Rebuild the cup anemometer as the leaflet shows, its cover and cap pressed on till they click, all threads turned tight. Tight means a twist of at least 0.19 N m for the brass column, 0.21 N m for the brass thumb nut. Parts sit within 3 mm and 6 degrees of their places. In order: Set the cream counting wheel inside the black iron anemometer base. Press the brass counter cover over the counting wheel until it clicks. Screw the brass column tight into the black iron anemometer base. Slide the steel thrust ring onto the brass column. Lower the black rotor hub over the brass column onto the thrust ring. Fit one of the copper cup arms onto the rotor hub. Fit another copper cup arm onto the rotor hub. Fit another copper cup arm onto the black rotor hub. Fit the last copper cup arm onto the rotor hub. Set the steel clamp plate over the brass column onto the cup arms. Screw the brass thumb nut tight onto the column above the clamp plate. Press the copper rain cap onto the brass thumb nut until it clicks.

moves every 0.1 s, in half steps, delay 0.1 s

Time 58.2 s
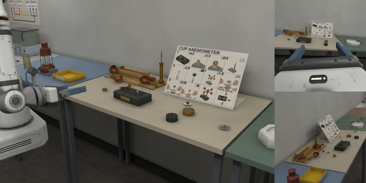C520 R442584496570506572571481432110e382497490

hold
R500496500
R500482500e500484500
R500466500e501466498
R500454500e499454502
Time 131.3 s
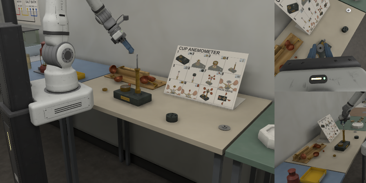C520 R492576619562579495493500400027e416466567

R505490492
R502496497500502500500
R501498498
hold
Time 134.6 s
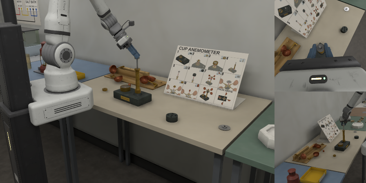C520 R499585616562578494489501401028e424468575

R501554498
R499534497
R498522499
R501516498
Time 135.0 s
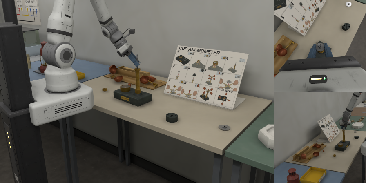C520 R499595616561579493489500401026e431470582

R501508498
R498502499
hold
hold
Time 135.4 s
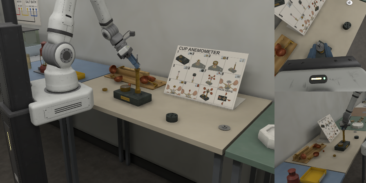C520 R499597616561579493489500401026e433471584

R501500498500500500516
hold
hold
hold
hold
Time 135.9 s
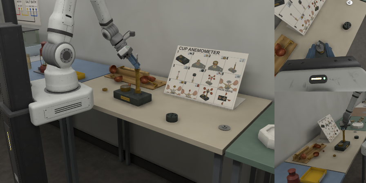C520 R499597616561579493489500401042e433471584

hold
R497496501
R493484500502502501500
R493472500506506499500
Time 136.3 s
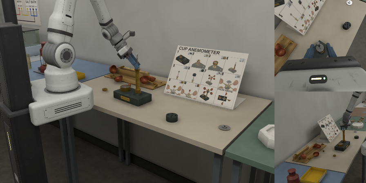C520 R499597616561579493489500401042e432471584

R519462496518516497500
R551462487533528497535
R569470461540536500500
R569484435538538500500
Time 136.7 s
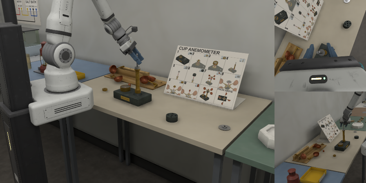C520 R507589612561579498471521407054e429469576

R562510414522532502500
R555538402504522505500
R553562401487510506500
R548576405476502504500
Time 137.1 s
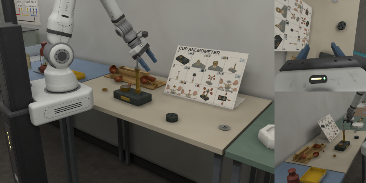C520 R519595592558581493455525415077e439471574

R546584408473496505500
R545586410473494505500
R545586410476492504500
R544586412482492503500
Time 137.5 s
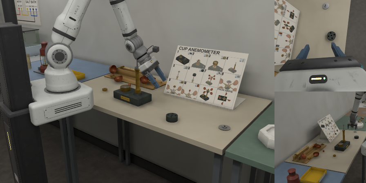C520 R528611576556581482457510410077e456478575

R541584420485492502500
R537578431488492500500
R526560455
R514542478
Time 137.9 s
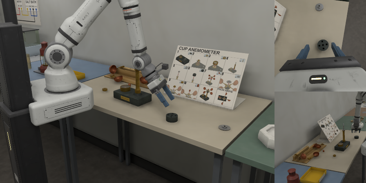C520 R537629559556579477461501408077e480493568

R507522493498498499500
R502512497
hold
hold
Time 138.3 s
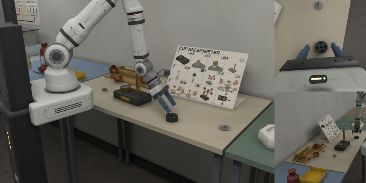C520 R538632557557579477462500407077e483496568

hold
hold
R500500500
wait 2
R504516498
R505532496
R506540494
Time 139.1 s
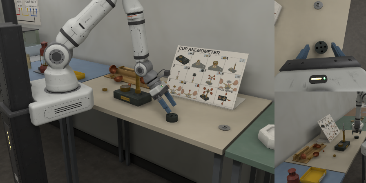C520 R539635557557579477462500407077e486499568

R506538494
R502532497
R501526498
R500514500
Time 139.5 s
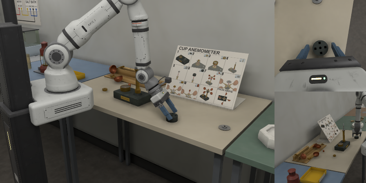C520 R540642556557579477462500407077e490504568

R500504500
hold
R500500500500500500460
R500500500500500500460
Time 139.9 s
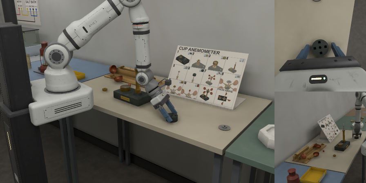C520 R540644556557579477462500407077e491506568

R500500500500500500460
R500500500500500500460
R500500500500500500460
R500500500500500500460
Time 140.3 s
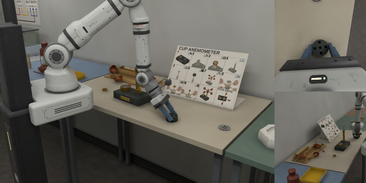C520 R540644556557579477462500407056e491506568

R500500500500500500490
R500500500500500500490
R500500500500500500490
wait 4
R499478502
R496452507498502499500
R484424525496508495500
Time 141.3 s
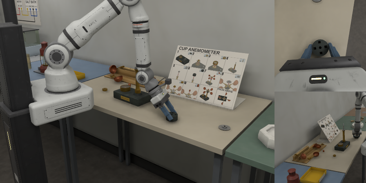C520 R540639557557579476462500408056e488502568

R469406545495514490500
R464396558494518487500
R461396563495520485500
R457398565498522485500
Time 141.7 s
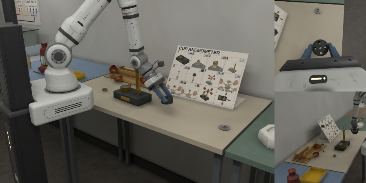C520 R533621566559574468452500412056e476491576

R456398567501524484500
R455398568503524483500
R455400568507524485500
R451402571509522489500
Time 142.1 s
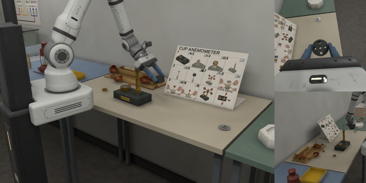C520 R522598582561567458437509423056e450476584

R449406574511520490500
R446412577509516494500
R442418581507514500500
R437430588507510507500
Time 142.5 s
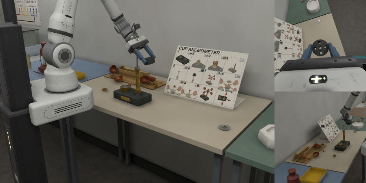C520 R510579598558568455428516432056e433470581

R432444589506506513500
R431470591502502520500
R433492588497500524500
R453506567496498521500
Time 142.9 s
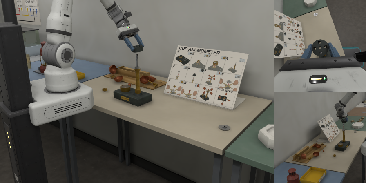C520 R495572617547576455425507434056e427470584

R471508543498500515500
R484504521499500509500
R492500509
R497500505
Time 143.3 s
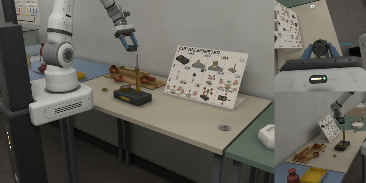C520 R491574623541579454425500434056e428471587

R499498502500500500500
hold
R500498500
hold
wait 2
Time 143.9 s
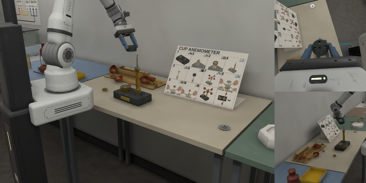C520 R490574623541579454425500434056e428471588

R509498489
R519500477
R526500469
R527500468
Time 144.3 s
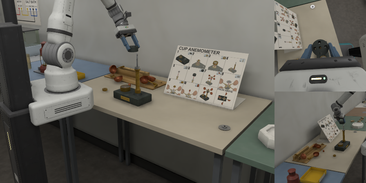C520 R493574620541579454425500434056e429471587

R522502473
R516504479
R509504489
R502506497
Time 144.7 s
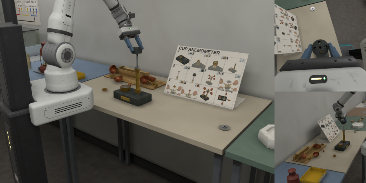C520 R498575615541579454425500434056e431471585

R499508502
R499508502
R498506499
hold
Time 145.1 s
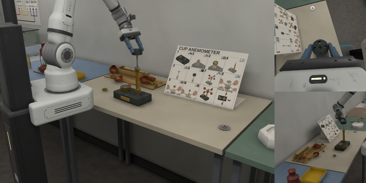C520 R498577615541579454425500434056e431471586

hold
hold
R500510500
R500520500
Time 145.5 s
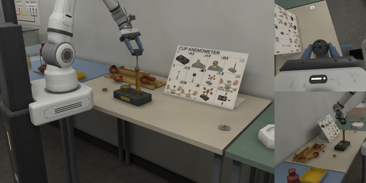C520 R498578615541579454425500434056e432471586

R499522502
R499516502
R498512499
R500510500
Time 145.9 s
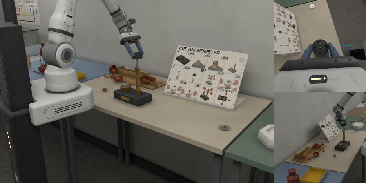C520 R498583615541579454425500434056e434472589

hold
hold
hold
R498498499
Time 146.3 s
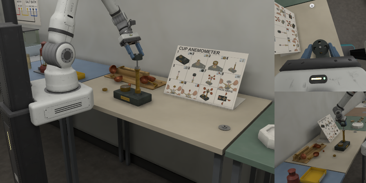C520 R498584615541579454425500434056e434473589

hold
R500506500
R500522500
R500536500
R500542500
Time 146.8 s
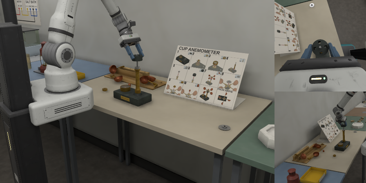C520 R498586615541579454425501434056e435473591

R497534501
R497524501
R498512499
R498504499
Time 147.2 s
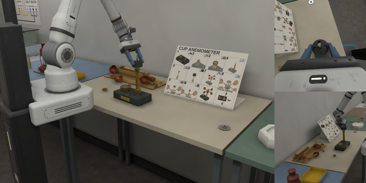C520 R498594615541579454425500434056e438476595

hold
R500502500499500502500
hold
hold
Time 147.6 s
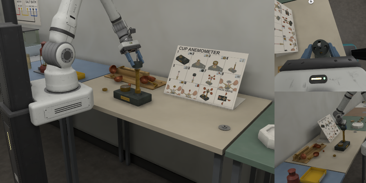C520 R498594615541579454425500434056e439476595

R498502499500500500513
hold
R500502500
hold
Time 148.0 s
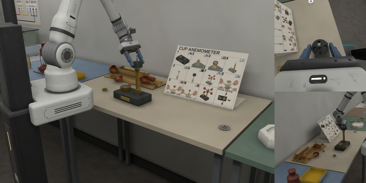C520 R498594615541579454425500434067e439476595

R496490507
R486476515
R474470541500492504500
R466480573498478511500
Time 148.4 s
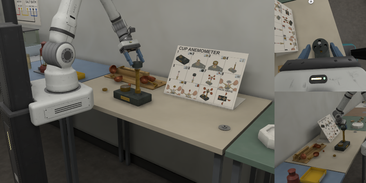C520 R496591617541579454425500433069e436475595

R465496601497466517500
R467514619497458519500
R470526626499454521460
R471532628502454520460
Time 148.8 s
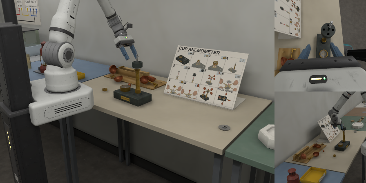C520 R489591636541582461442491419069e434477601

R470532630503454518460
R470532630502452515463
R471534628503452514500
R471534628504452512500
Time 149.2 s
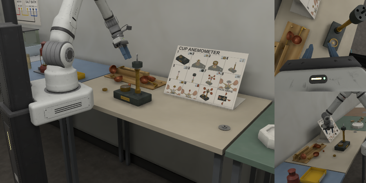C520 R482598667541588478479485403041e433486617

R471534628505452510500
R470532630506452509500
R470532630507452507500
R470532630508452505500
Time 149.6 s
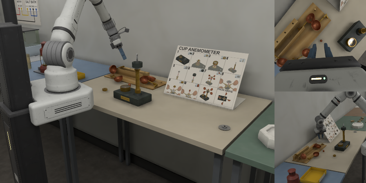C520 R476604691539592492510487401026e432493626

R470532630510452504500
R472532631511452502500
R470532630512454500500
R471532628512454496500
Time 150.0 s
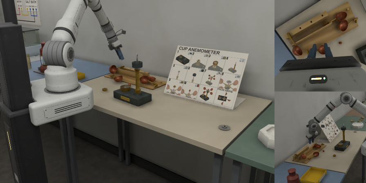C520 R469611722536593513547494412026e430509640

R473534625513456494500
R477540618515460495500
R488540594512468496500
R500536557508482495500
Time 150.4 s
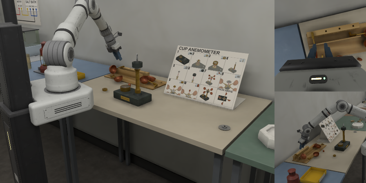C520 R463619747532590531571499430026e429525650

R506524525
R506514509503498499500
R504506505
hold
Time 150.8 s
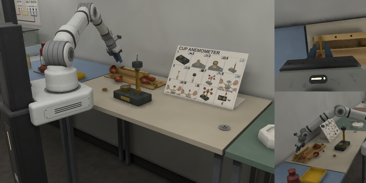C520 R463624753532588535575499434026e430529652

R500500500
hold
hold
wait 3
R507514504
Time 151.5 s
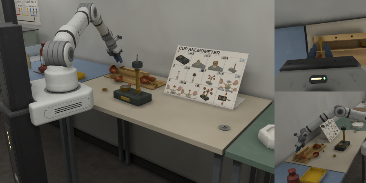C520 R463624753531588535575500434026e430530652

R511530509501500498500
R512538510
R511530509501502498500
R510526506
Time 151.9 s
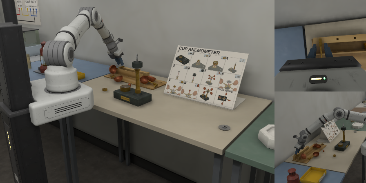C520 R466631755532588535574499433026e431536654

R509520508
R504514505
hold
hold
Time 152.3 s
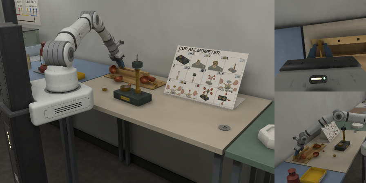C520 R467634756533588535574499433026e432540655

R500498500500500500474
hold
R501500498
hold
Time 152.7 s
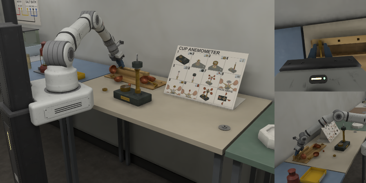C520 R467633756533588535574499433015e432540655

hold
hold
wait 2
R500478500
R499458497
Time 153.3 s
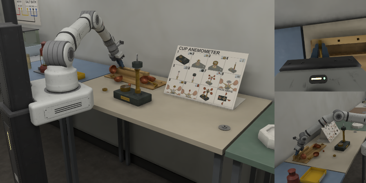C520 R467633756533588535574499433011e432539655

R503442481497506501500
R510442459493514503500
R515442427490524508500
R521446400487534509500
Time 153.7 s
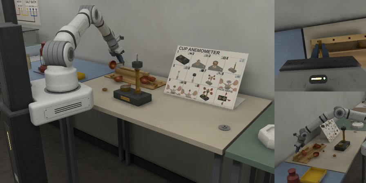C520 R468623752534589532571498430011e432531652

R524448383487540509500
R522452379489542507500
R523452377490542505500
R525454378491542504500
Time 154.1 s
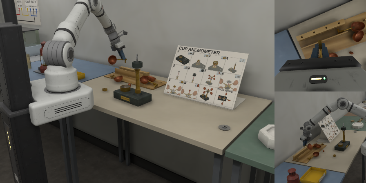C520 R473611726535593514547496412011e433508639

R523454377491542504500
R522454379492542502500
R522452379494542498500
R522452379494542498500
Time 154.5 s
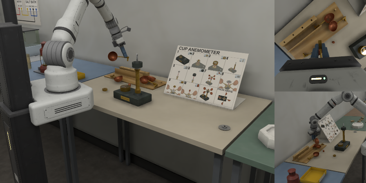C520 R478603703535594500522492403011e434497630

R522452379495542497500
R524454380498542496500
R521454381499544494500
R519452380500544493500
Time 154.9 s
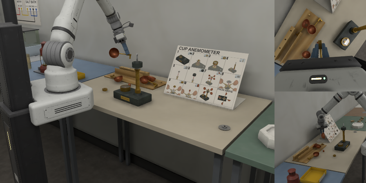C520 R483593678535593487492489401011e434485615

R521452381500544493500
R522454379501544491500
R522456379502546489500
R520458382503546488500
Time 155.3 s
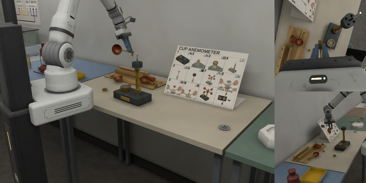C520 R488582649534591476456492410011e432474595

R518466393503542488500
R514480410503536488500
R510500443503524492500
R505514473
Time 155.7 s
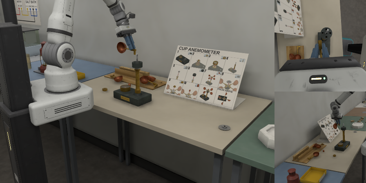C520 R491577630534589469434499425011e429471586

R503514492500504500500
R502508497
hold
hold
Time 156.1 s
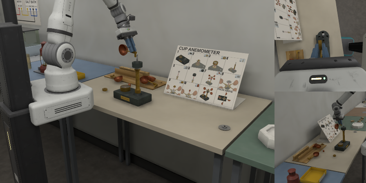C520 R492579626533589468430500428011e430471585

hold
hold
R498500499
hold
hold
